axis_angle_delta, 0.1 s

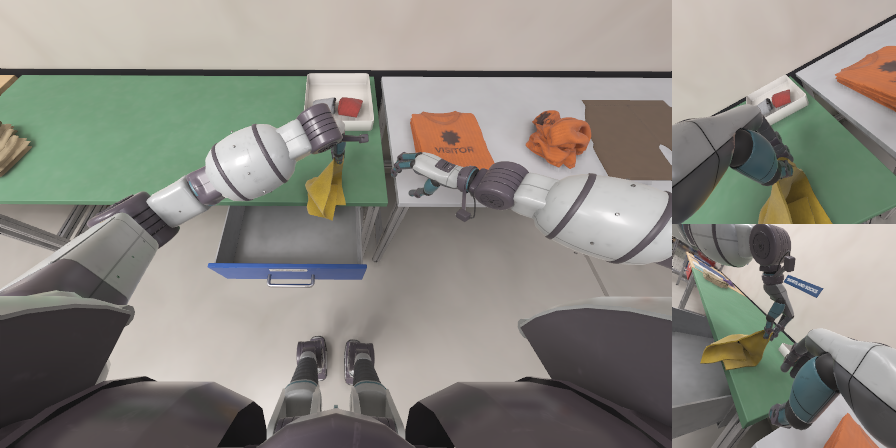R 546 -214 945, 30 30 -90, 64 64 43, 60, tips 21 18 153, 30 98 154, 6 99 155. L 652 -10 945, 4 -11 -99, -100 1 -4, 0, tips 22 -47 154, 30 -63 155, 6 -61 153. Base. Head 0 63. Camera 110 0 1515, 45 0 -89, 0 -100 0

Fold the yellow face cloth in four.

right position: 0.0 0.0 0.0; gripper: 6.0; thumb: 0.0 0.0 0.0; index: 0.0 -0.1 0.0; middle: 0.0 -0.1 0.0
left position: 2.0 0.2 0.2; rotation: -0.22 0.96 -0.15 6.7; gripper: 0.0; thumb: 0.4 -3.7 -1.6; index: -0.2 2.5 -1.2; middle: 0.1 1.0 -0.4
base: 0.0 0.0 0.0
